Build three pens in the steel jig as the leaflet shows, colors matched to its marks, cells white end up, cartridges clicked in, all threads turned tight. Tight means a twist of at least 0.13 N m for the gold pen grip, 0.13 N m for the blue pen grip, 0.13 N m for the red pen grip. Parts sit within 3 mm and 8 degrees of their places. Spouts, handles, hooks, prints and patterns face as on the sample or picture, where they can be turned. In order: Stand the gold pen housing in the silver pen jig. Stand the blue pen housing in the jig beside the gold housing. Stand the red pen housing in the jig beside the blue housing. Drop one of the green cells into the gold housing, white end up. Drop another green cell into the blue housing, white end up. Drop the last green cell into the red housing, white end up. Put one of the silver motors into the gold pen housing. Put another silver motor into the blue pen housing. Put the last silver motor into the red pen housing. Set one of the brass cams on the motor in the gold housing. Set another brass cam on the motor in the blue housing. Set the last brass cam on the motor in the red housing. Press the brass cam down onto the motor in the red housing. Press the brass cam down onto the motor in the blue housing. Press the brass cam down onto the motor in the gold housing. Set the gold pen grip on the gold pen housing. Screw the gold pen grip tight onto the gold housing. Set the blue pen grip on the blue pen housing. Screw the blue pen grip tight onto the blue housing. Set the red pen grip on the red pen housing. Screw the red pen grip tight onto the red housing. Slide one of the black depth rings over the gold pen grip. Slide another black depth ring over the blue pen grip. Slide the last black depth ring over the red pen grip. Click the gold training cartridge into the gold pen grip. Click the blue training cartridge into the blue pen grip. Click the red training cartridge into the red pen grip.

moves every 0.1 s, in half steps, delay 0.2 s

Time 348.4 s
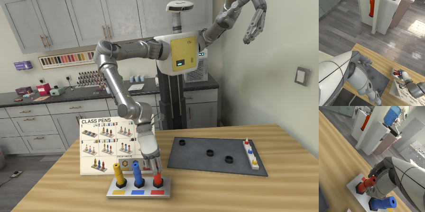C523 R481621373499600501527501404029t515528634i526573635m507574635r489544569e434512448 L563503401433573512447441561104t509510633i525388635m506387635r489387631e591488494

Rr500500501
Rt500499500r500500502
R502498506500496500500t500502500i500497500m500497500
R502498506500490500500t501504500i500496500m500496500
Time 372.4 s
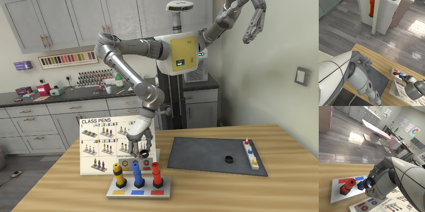C523 R464607376500600500428500430029t514525634i526571635m506570635r489546561e437505448 L563502402433573512447441562104t509510633i525388635m506387635r489387631e592488494

R496518501t501518495
R501506504t501518496
Rt501518496
Rt501518496
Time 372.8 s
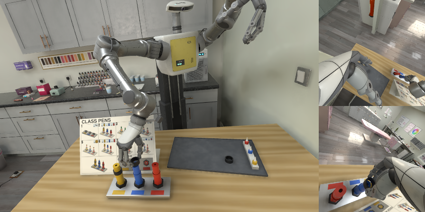C523 R461611374500600500429500430029t514525634i526571635m507570635r489546561e437507448 L563502401433573512447441562104t509510633i525388635m506387635r489387631e592488494

R500498503t501519496
R498502501t501519496
R497508500501502502500t501519496
R498506501501516502500t501519495
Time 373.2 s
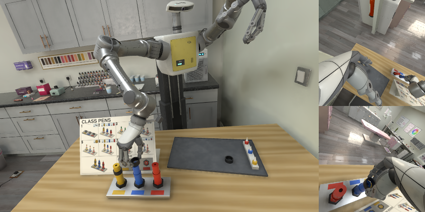C523 R461612374500600500428500430029t514525634i526571635m507570635r489546561e437507448 L563502401433573512447441562104t509510633i525388635m506387635r489387631e592488494

R500504503501530502500t501519495
R501500504498536501500t501519495
R502502506498538501500t501518496
R501502504500538500500t501518496
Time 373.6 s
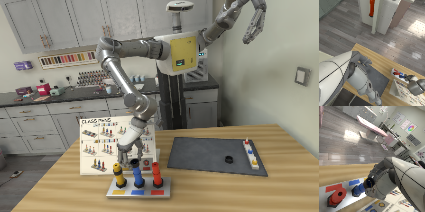C523 R460613374499600501419500441029t514525634i526571635m507570635r489546561e441510445 L563502401433573512447441562104t509510633i525388635m506387635r489387631e592488494

R501502504500536500500t501518496
R501500504500522500500t501519496
Rt501519496
Rt501519496
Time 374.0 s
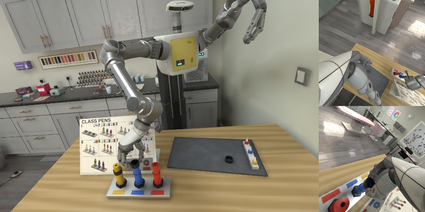C523 R460614374499600500407499464029t514525634i526571635m507570635r489546561e445513443 L563502401433573512447441562104t509510633i525388635m506387635r489387631e592488494

Rt501519495
R500502503t502522494i498490497m500488495
R501516502t503531490i498486495m499484493
R502532503t503532490i498485495m499483493
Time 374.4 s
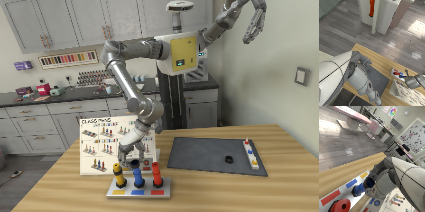C523 R460614374499600500406500465029t514526634i526571635m507570635r489546561e445513443 L563502402433573512447441562104t509510633i525388635m506387635r489387631e592488494

R504544505t503532489
R504548505t503532489
R502540503t503531490
R502530503500500500500t503531490
